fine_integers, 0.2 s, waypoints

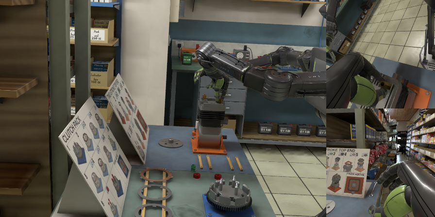R 540 -323 214, 48 62 -62, 86 -17 49, 47, tips 15 16 124, 21 78 126, 4 78 126, -13 78 122, -28 80 109. L 501 23 222, 0 -1 -100, 63 78 -1, 0, tips 11 -36 123, 16 -59 126, 7 -44 63, -10 -41 57, -22 -41 52. Base. Camera 733 1591 611, 0 -96 -27, -100 -1 5
53992,-32329,21417,-19171,-19559,-13124,4674,1472,1609,12440,2070,7751,12553,376,7814,12575,-1271,7822,12197,-2767,7980,10902,50128,2263,22243,10408,29601,-179,28,1133,-3645,12349,1555,-5914,12619,655,-4432,6330,-954,-4058,5740,-2163,-4093,5193,0,0,0

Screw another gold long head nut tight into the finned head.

53903,-32124,21508,-19164,-19573,-13127,4685,1476,1619,12442,2072,7734,12552,375,7797,12571,-1270,7827,12193,-2768,7996,10901,49926,2595,22238,10293,29682,-29,545,1250,-3127,12349,1517,-6298,12559,647,-4397,6391,-940,-4069,5756,-2158,-4062,5329,-3,36,-3
